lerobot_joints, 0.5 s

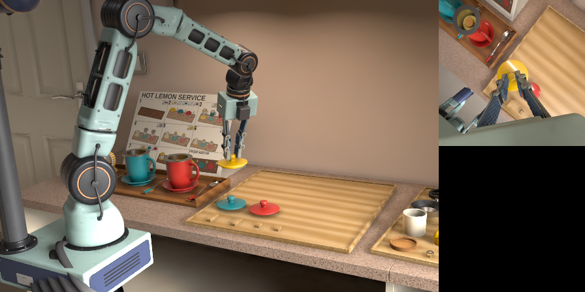R joints 33 16 13 103 16 58 -82, 499 -103 971, 18 25 -95, 80 -60 -1, 20. Torso joints 259. Base. Camera -829 -866 1411, 82 50 -27, 50 -86 -6
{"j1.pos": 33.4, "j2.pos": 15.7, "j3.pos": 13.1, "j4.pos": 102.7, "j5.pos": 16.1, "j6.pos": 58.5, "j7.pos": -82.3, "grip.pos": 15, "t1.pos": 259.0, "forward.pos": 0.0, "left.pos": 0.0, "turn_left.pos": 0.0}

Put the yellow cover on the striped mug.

{"j1.pos": 21.9, "j2.pos": 12.2, "j3.pos": 17.7, "j4.pos": 106.0, "j5.pos": 14.4, "j6.pos": 54.0, "j7.pos": -65.9, "grip.pos": 13, "t1.pos": 259.1, "forward.pos": 0.0, "left.pos": 0.1, "turn_left.pos": 0.0}
